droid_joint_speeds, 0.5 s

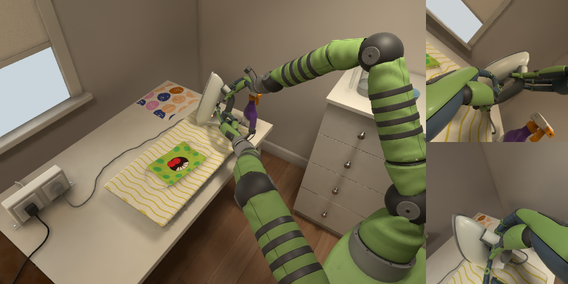R joints 4 29 -16 99 40 -9 17, 778 -439 253, 63 38 -68, 42 -90 -11, 25, tips 15 24 147, 23 65 145, 6 64 145. L joints -32 85 13 63 7 -46 43, 721 -425 178, 33 -93 -17, -94 -31 -13, 0, tips 35 -91 108, 30 -119 143, 6 -30 68. Torso joints 447. Camera 225 456 1012, 41 -59 -70, -82 -57 1

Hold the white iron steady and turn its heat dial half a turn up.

[0.01, 0.00, 0.01, 0.00, -0.01, -0.01, 0.00, 0.91, 0.000, 0.000, 0.000, 0.000, 0.000, 0.000, 0.000, 0.000, 0.000, -0.01, 0.00, 0.00, -0.03, 0.02, 0.02, -0.01, 1.00, 0.000, 0.000, 0.000, 0.000, 0.000, 0.000, 0.000, 0.000, 0.000, 0.000]
